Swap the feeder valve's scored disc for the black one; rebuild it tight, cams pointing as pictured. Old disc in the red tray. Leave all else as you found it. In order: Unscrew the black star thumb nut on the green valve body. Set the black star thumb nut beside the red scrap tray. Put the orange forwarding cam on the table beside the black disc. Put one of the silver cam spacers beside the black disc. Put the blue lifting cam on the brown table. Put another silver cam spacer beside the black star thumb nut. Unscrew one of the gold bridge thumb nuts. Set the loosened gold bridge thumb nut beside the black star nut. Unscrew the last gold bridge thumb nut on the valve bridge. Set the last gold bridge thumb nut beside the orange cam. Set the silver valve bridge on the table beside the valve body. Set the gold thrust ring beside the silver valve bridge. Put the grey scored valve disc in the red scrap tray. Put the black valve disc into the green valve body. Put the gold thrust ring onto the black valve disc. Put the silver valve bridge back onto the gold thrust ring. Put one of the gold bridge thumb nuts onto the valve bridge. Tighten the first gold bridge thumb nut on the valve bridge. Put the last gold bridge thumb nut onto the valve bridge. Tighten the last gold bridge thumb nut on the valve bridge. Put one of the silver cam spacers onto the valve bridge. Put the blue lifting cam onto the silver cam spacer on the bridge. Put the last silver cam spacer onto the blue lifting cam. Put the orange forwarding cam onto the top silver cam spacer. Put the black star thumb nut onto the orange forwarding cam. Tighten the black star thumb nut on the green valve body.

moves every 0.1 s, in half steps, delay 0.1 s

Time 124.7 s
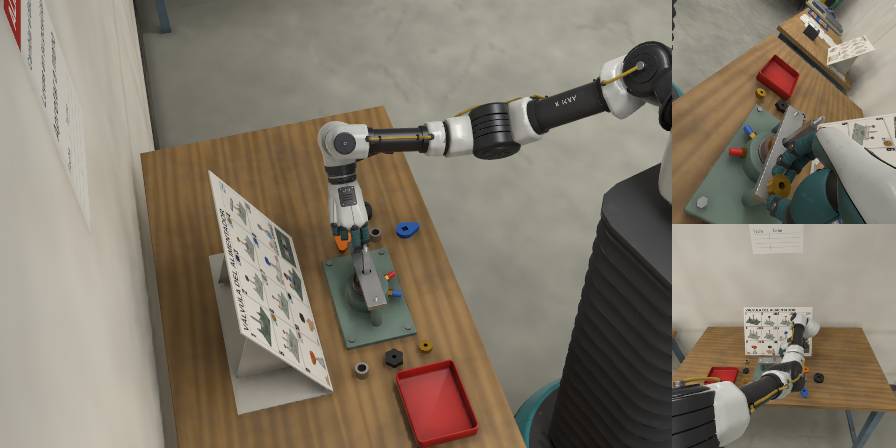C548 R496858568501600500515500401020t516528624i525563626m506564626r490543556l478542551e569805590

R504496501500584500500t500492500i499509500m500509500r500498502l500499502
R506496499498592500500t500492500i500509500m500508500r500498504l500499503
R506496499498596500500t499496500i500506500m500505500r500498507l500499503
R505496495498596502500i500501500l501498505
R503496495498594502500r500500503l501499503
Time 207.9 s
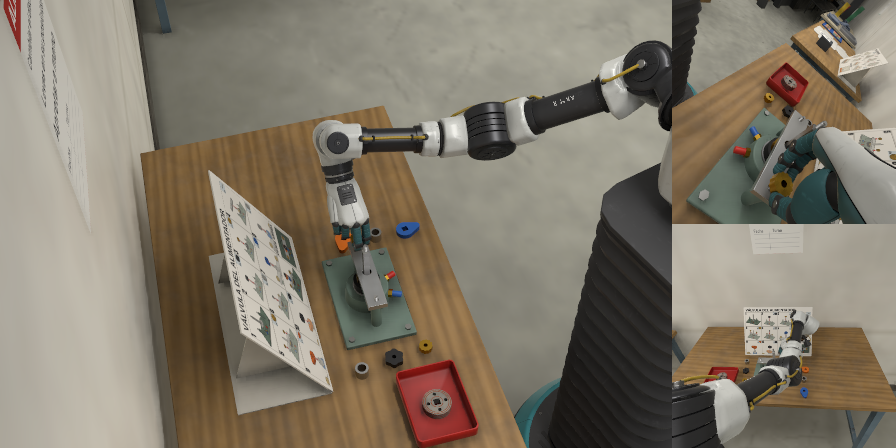C548 R496857568500600500528500404017t514532624i524564625m505565624r490542556l478542551e565801585

R510494496
hold
R508494501
hold
R507494503
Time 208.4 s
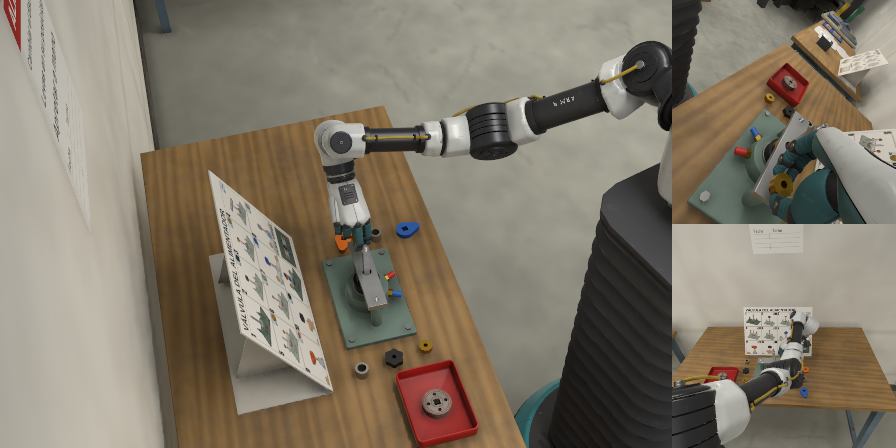C548 R497857568500600500528500404017t513532624i523564625m505565624r490542556l478542551e566802587

R503496504
hold
R500494502
R498494500
R498494498
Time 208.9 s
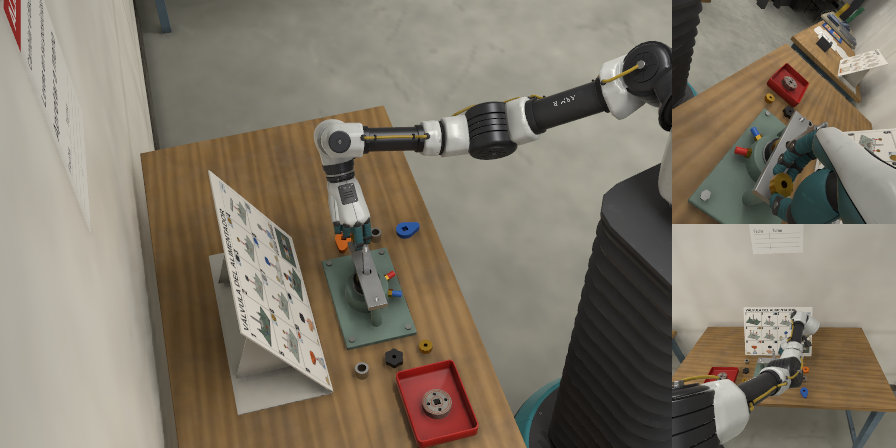C548 R496857568500600500528500404017t513532623i524564625m505565624r490542556l478542551e565801586

R499496496
R501496496
R503494495
R506494497
R506498499
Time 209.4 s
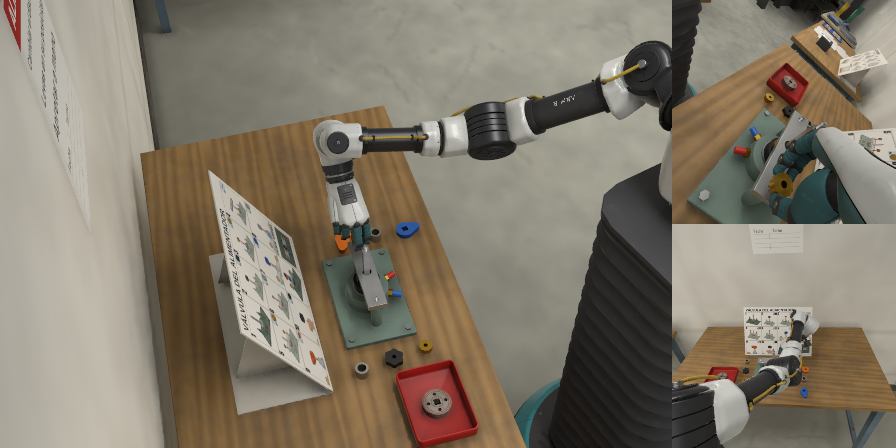C548 R496857568500600500528500404017t514532624i524564625m505565624r490542556l478542551e565801585

R506502499
hold
hold
hold
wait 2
R504500499
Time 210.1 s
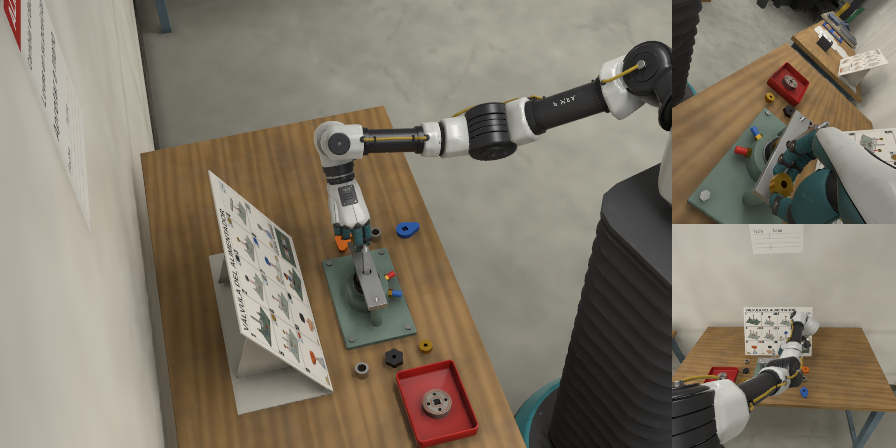C548 R497858568500600500528500404017t514532624i524564625m505565624r490542556l478542551e565802585

R504504499500506500500
R504504499500528500500
R504500499500554500500
R504500499500576500500t504527490i498485495m501487495r500501499
R506500497500592500500
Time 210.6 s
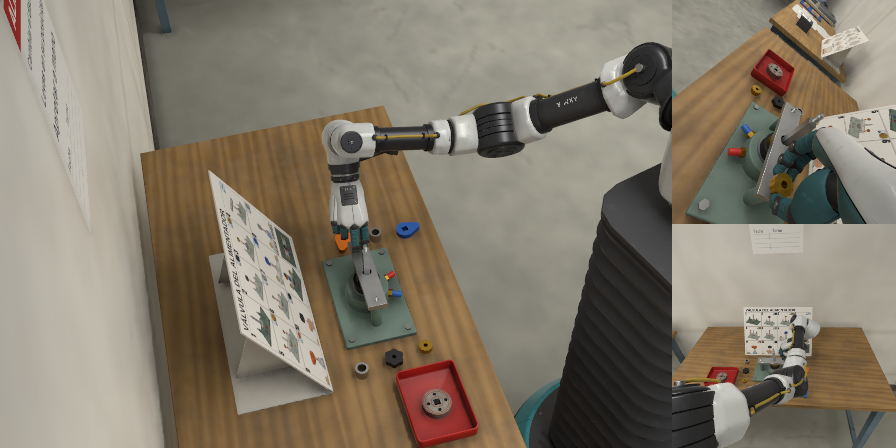C548 R497858568500600500497500400017t514532624i524564625m505564624r490542556l478542551e573808595

R506500497500598500500
R505500495498600500500
R505500495498598502500
R505500495500596502500
R505500495500596500500t506528489
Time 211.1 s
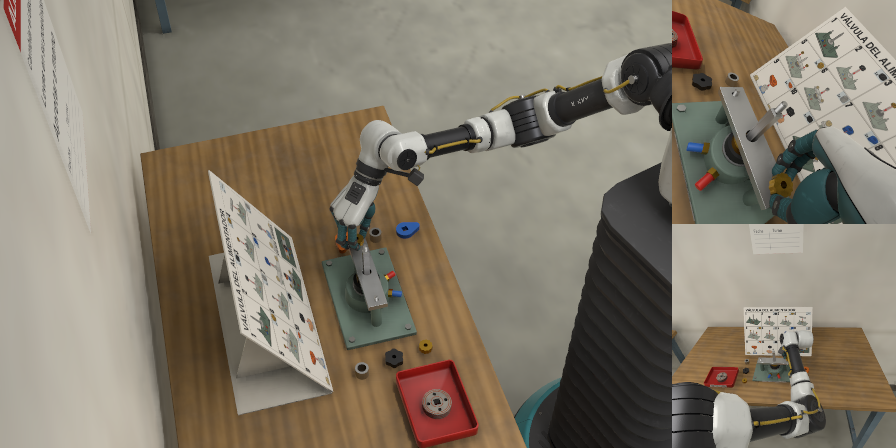C548 R497858568500600500424500435017t513532624i525563625m506565624r490543556l478542551e591817606

R505500495500600500500
R503500495500606500500
R503500493500612500500
R503500493500618500500
R501500496502622500500
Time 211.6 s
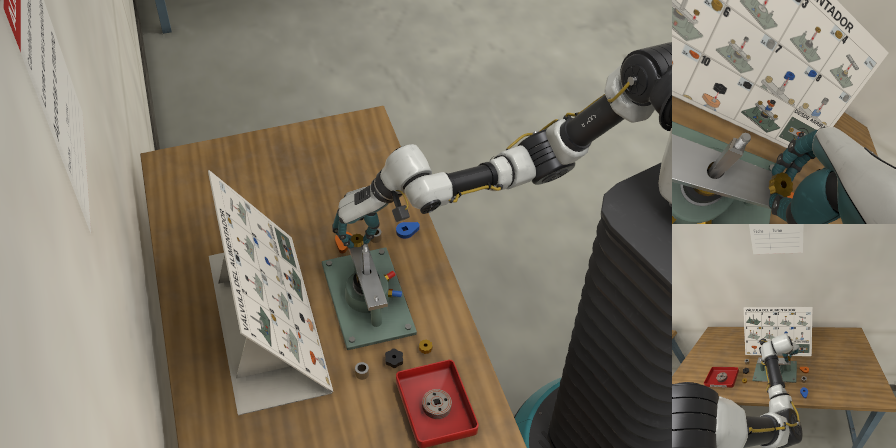C548 R497858567500600499402500521017t514532624i525563625m506565625r490543556l478542551e596829586

R501500496502620500500t506527489i496485494
R501500496502622500500
R501500496500622500500
R502500498500616498500
R502500498500604498500
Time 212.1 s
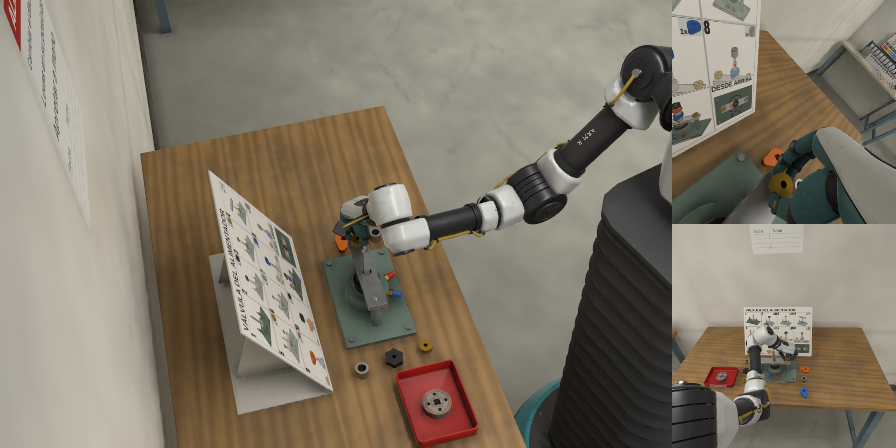C548 R496858567500600499467501594018t515532624i523564625m506565624r490543556l478542551e583822561

R502500498502584498500
R504500497502548500500
hold
hold
R504496499t504525490i498486495m500488495
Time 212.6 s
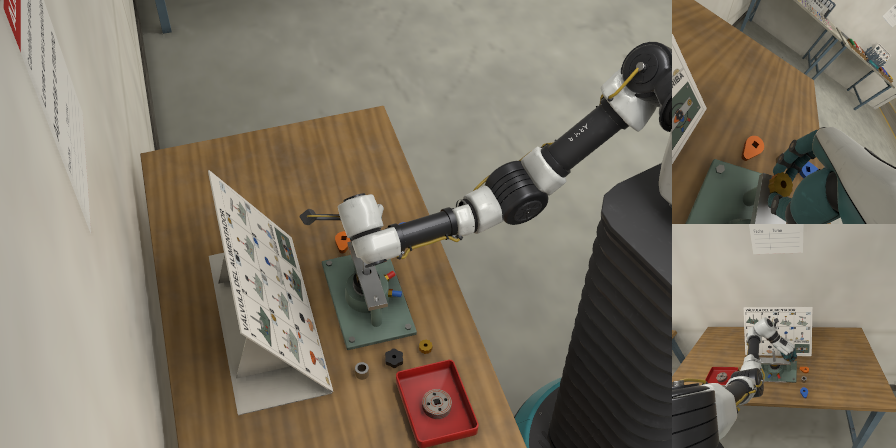C548 R496858567500600500504500600018t515532624i523564625m506565624r490543556l478542551e575814556

R504494501500494498500t502511497i499493498m500494498
R504494501500468500500t499500500i500501500m500501500
R504494501500436500500t499498500i500503500m500503500
R504496501500406500500t499496500i500505500m500505500
R504496501500392500500t499490500i499508500m500508500r500499502l500499501
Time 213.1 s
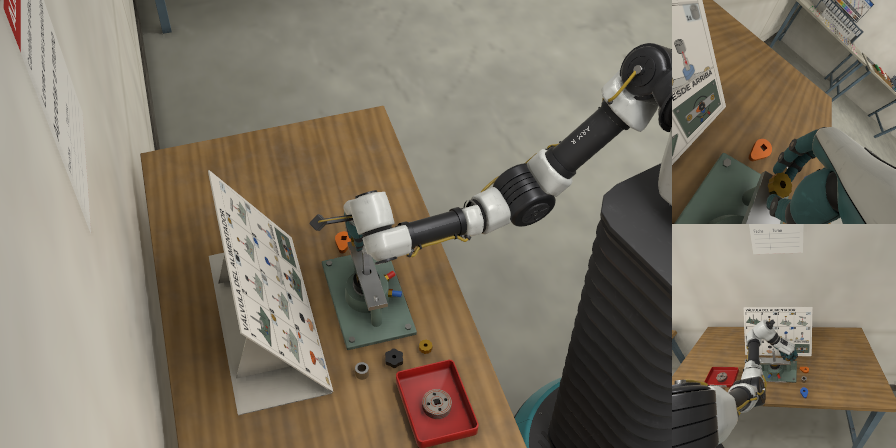C548 R496858567501600500467500594024t515529624i524567625m506568625r490543556l478542551e583822561

R504496501500382500500t499490499i500505500r500498506l501498505
R502496500500380502500t500493500m500503501r500499505l500499504
R502496500500380502500t500499500r500499503l501498504
R502496498498380500500r500498504l501498503
R502496498498382500500m500499500l501499503
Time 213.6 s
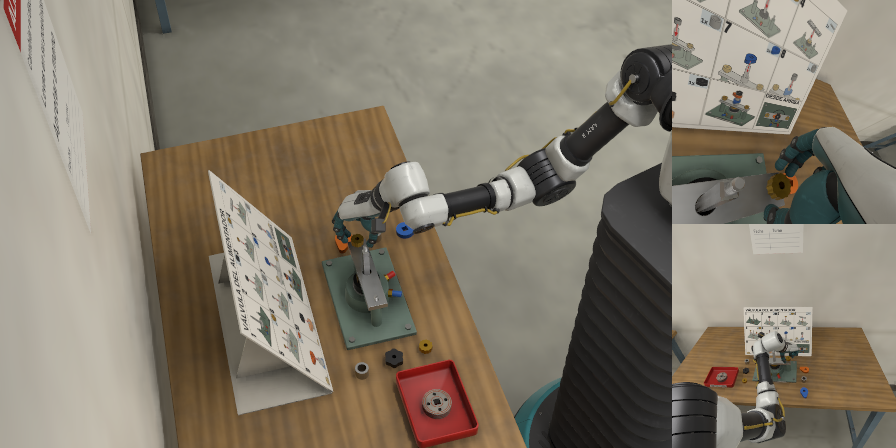C548 R496858568500600501402500521037t515520624i524572625m506573626r490541562l479539556e595828586

R502496498498386500500
R502496498498392500500r500500502
R502496500498398498500l500500502
R502496500498402498500
R500496500498404498500r500501501
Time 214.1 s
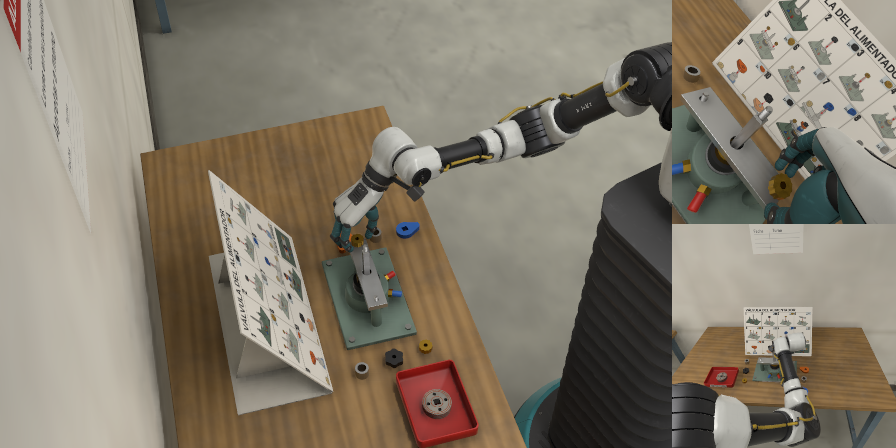C548 R497858568500600501425501434036t515521624i524572625m506572625r490539565l479539559e590817606

R500496500498404498500
R500496500498402498500
R500496500498402498500
R502496498498408500500
R501494496500418500500
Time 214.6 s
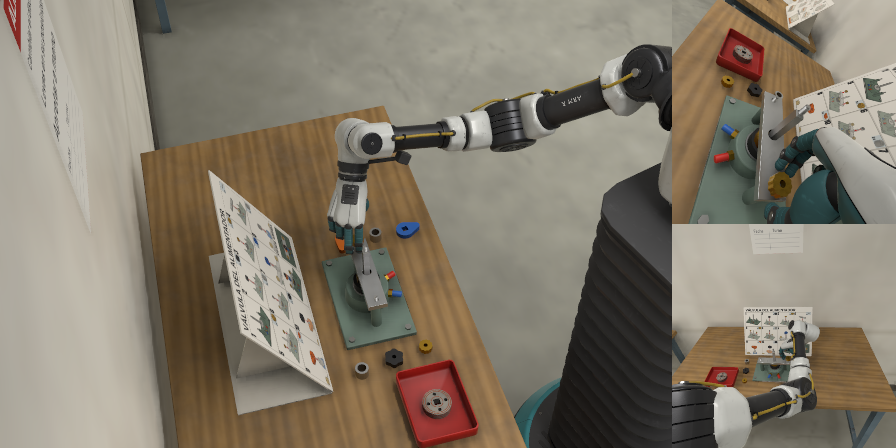C548 R496858568500600500498500400036t515521624i524572625m506572625r490540566l479539560e573808595

R506494497500434500500t500509500i500492500m500490500
R506494497500462498500t500512500i500489500m500488500
R506494499t500511500i500489500m500492500
Rt501506499i499499500m500498499l500500499
R506496501502512500500t502516494i498495497m500494496r500500497l500500498
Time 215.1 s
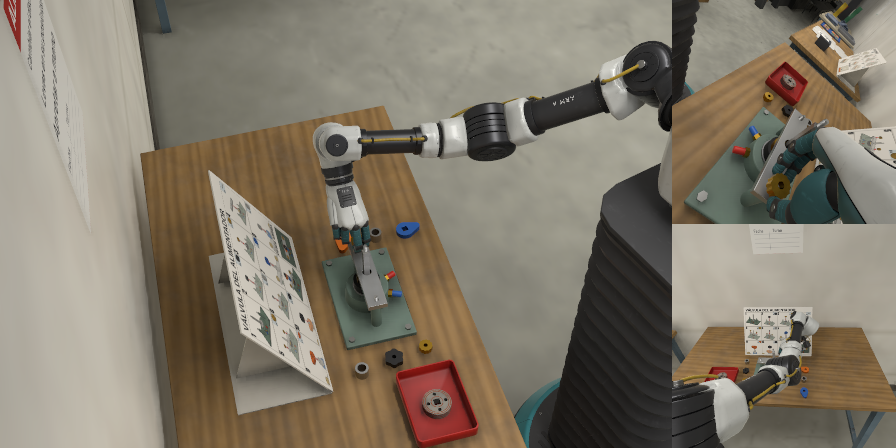C548 R496858568500600499528499404021t515528625i524564626m506564626r490540566l479539560e564801585

R504496499502536500500t503527489i498490496m500488494l501500497
R504496499500562502500t503528488i498487495m499487493r500500497
R504494499500582502500t504528489i498485496m499486494r500500497l501501497
R506494497500592502500r500500497
R504494497498596500500i498485495r500500497l500500498
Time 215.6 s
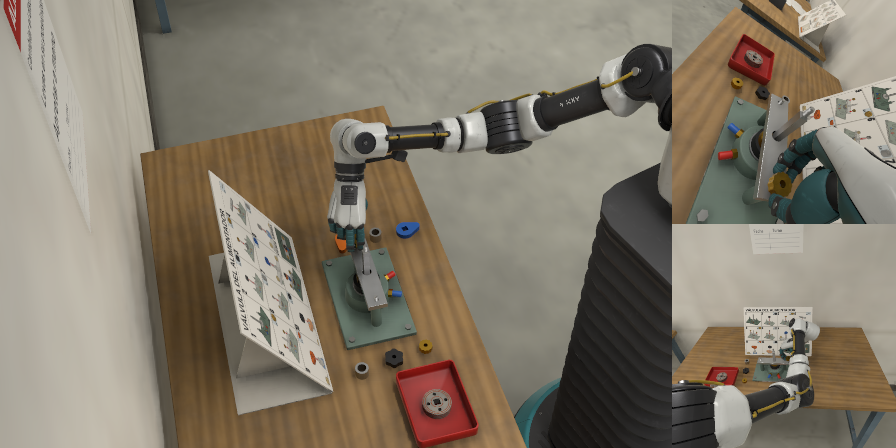C548 R496859568500600501475501403017t514531624i524564625m505563624r490540561l479540555e578811600

R503494495498598502500r500500497l500500498
R504494497498598502500
R503494495500596502500t505528488r500501497l500501498
R501494496500596500500
R501494496500600500500
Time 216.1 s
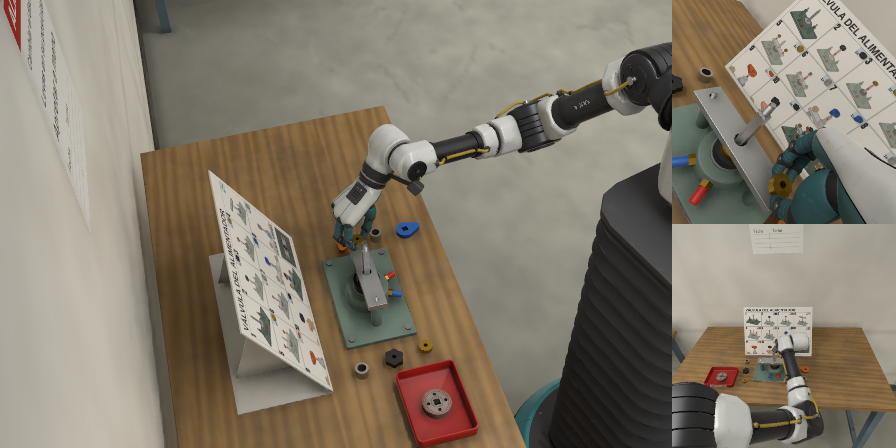C548 R497859568501600500411501454017t512531624i525563625m505563625r491541557l479540553e593820604

R502492498500606502500t507528488r499501499l500501499
R502492498502614502500
R500494498502618500500
R500494498502620500500t506527489r500501499l500501499
R500492498502620500500
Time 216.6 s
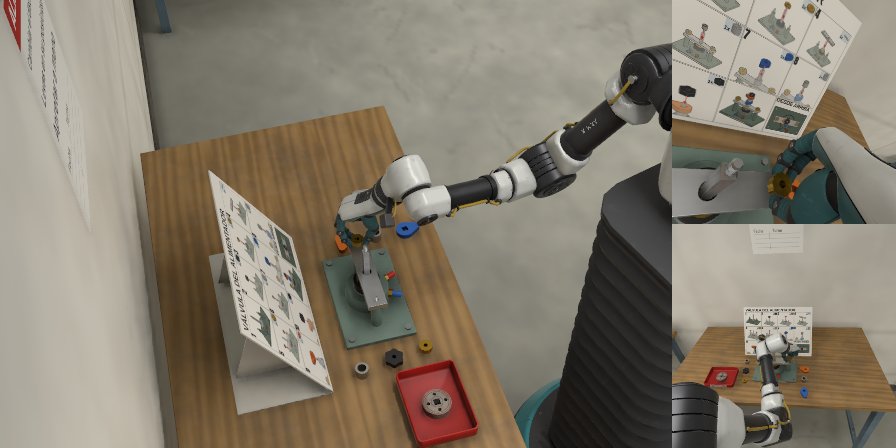C548 R497859568500600498411501546017t514531624i525564625m505563625r490542556l478541552e594829579

R500494498504622499500
R500494498504620497500
R500492498502614498500
R500492500502600500500
R502492500502572500500
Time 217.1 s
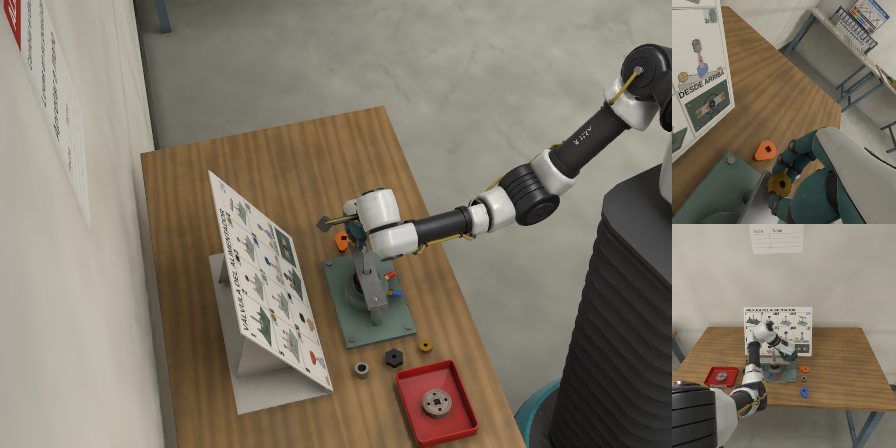C548 R496859567499600499489501599017t514531624i525563625m505562625r490542556l478542551e579818558

hold
R502492500502512498500
hold
hold
Rt505522492i497489496m500491496r500501500
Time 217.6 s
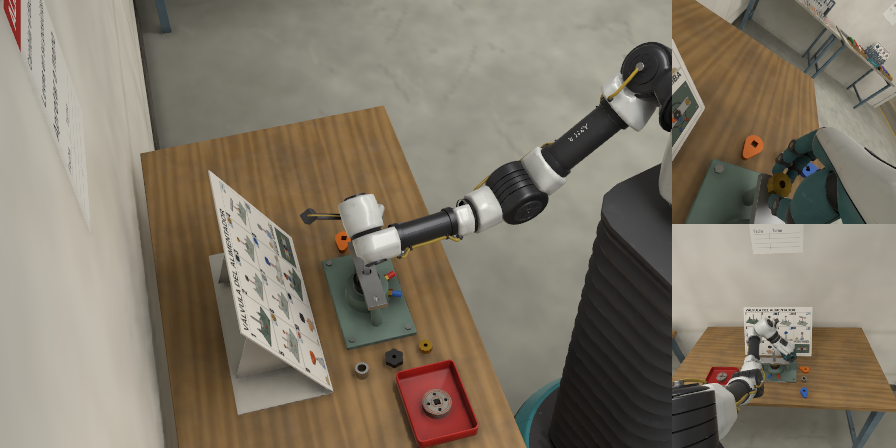C548 R496859567500600500505500600017t514531624i525563625m505562625r490542556l478542551e575815556

R502492500500492500500t501508498i499496499m500497499r500501500
R502494500500466500500t500499500i500501500m500501500r500499500
R502494500500436500500t500497500i501503500m500503500r500499500
R502494500500406500500t500496500i501505500m500505500
R502494500500390500500t501491500i500509500m501509500r500499504l500498504
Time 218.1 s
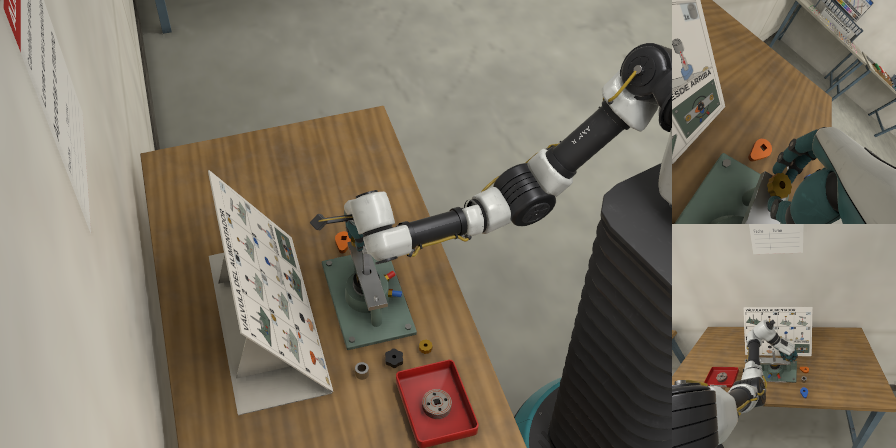C548 R496858567500600500467500594024t514527624i525567625m505566625r490542556l478542551e583822562

R504496499502382500500t501491500i499505500l500499503
R504498499502380500500t501495500m501504500r500499507l501498506
R504498499500382500500t500499500l500500503
R504498499500380500500t500501500r500499504l500500503
R504496497498382500500r500500502l500500502
